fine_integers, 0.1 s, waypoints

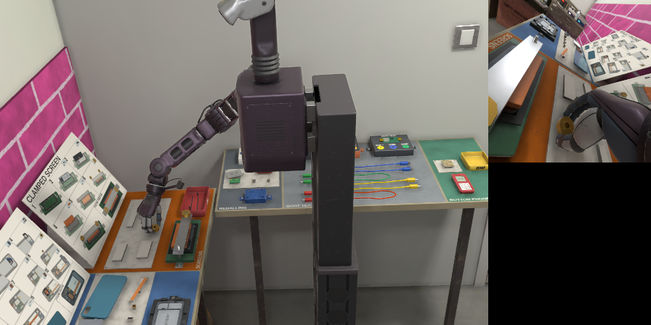R 462 -193 14, 1 1 -100, 42 91 1, 28, tips 12 18 105, 20 59 105, 5 58 106, -8 34 55, -18 33 50. Base. Camera 0 1174 1072, 9 -85 -51, -100 -6 -8
46249,-19310,1445,6761,30620,111,2772,1237,1847,10465,2010,5932,10516,525,5826,10564,-844,3397,5521,-1825,3307,4999,0,0,0

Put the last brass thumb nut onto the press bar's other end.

46296,-19281,1509,6642,30702,-65,919,1237,2347,10465,2010,5432,10516,525,5226,10564,-847,3400,5470,-1806,3317,5001,54,11,5
